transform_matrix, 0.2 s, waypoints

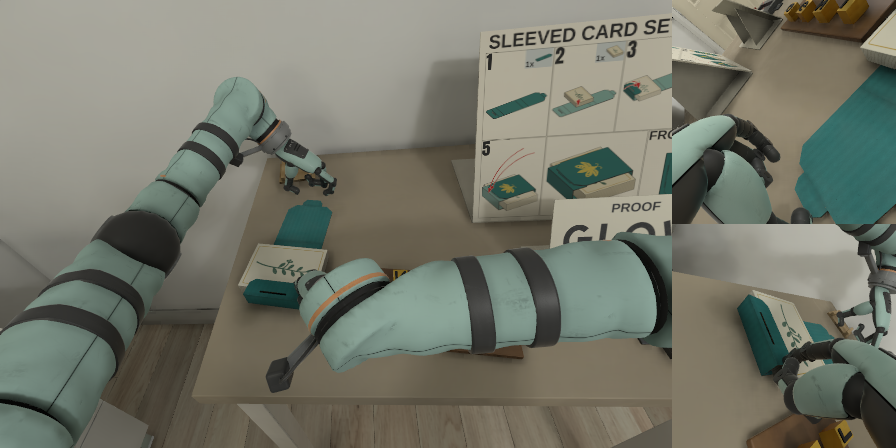R 418 178 28, 4 5 -100, 72 69 6, 0, tips 28 66 80, 24 93 102, 5 34 54. L 659 298 26, 0 0 -100, -15 99 0, 30, tips 13 -10 91, 13 -69 92, 5 -36 62. Base. Head 22 30. Camera 225 35 439, 63 32 -70, 36 -93 -10
right matrix: -0.696 0.717 0.039 0.418 0.718 0.694 0.051 0.178 0.010 0.063 -0.998 0.028; gripper: 0.000; thumb: 0.028 0.066 0.080; index: 0.024 0.093 0.102; middle: 0.005 0.034 0.054
left matrix: -0.988 -0.152 -0.005 0.659 -0.152 0.988 -0.002 0.298 0.005 -0.001 -1.000 0.026; gripper: 0.030; thumb: 0.013 -0.010 0.091; index: 0.013 -0.069 0.092; middle: 0.005 -0.036 0.062
base: 0.000 0.000 0.000
head: 0.380 0.520

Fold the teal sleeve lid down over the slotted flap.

right matrix: -0.696 0.717 0.032 0.418 0.718 0.695 0.042 0.178 0.008 0.052 -0.999 0.025; thumb: 0.028 0.065 0.080; index: 0.024 0.091 0.103; middle: 0.005 0.033 0.054
left matrix: -0.988 -0.152 -0.005 0.660 -0.152 0.988 -0.002 0.299 0.005 -0.001 -1.000 0.023; gripper: 0.031; index: 0.013 -0.069 0.091; middle: 0.005 -0.037 0.062
